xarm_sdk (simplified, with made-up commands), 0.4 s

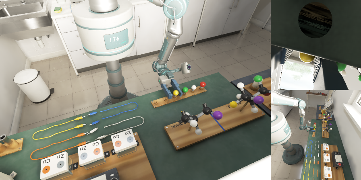R 535 176 44, 98 -17 -4, 17 99 0, 44. Base. Camera 914 -285 683, -61 31 -73, 49 87 -4
arm.set_servo_cartesian([535.4, 175.6, 43.8, -173.6, 87.7, 176.4])
arm.set_gripper_position(414)
base.move(0.0, 0.0, 0.0)

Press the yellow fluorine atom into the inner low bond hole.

arm.set_servo_cartesian([535.5, 175.2, 43.6, -175.1, 87.7, 175.0])
arm.set_gripper_position(36)
